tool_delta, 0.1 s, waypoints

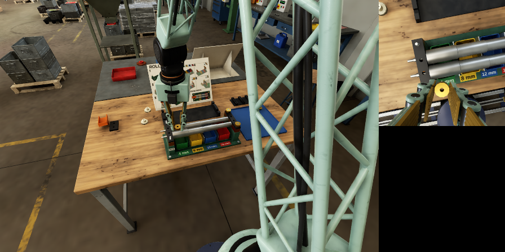R -55 540 546, 2 100 1, 100 -2 -7, 28. Base. Head -15 45. Camera 738, 0 71 71, 100 0 0

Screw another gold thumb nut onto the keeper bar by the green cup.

R483470507502498476491 B500501500 E496499
